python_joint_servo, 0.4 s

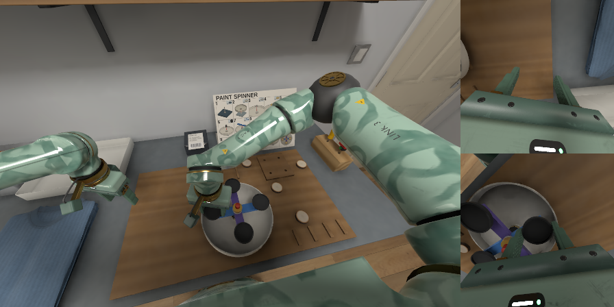R joints 99 9 -115 111 -116 77 -79, 333 -3 127, -1 0 -100, 34 94 0, 56. L joints 89 59 -97 117 111 -97 68, 407 264 168, 0 0 -100, 35 94 0, 70. Torso joints 387. Base. Head -12 47. Camera 127 -16 604, 67 -14 -73, -20 -98 0
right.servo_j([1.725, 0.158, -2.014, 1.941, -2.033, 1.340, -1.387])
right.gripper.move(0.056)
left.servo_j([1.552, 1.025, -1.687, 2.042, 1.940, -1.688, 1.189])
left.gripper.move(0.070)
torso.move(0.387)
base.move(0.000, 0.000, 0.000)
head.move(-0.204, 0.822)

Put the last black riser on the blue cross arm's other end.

right.servo_j([1.715, 0.156, -2.023, 1.938, -2.044, 1.333, -1.381])
right.gripper.move(0.043)
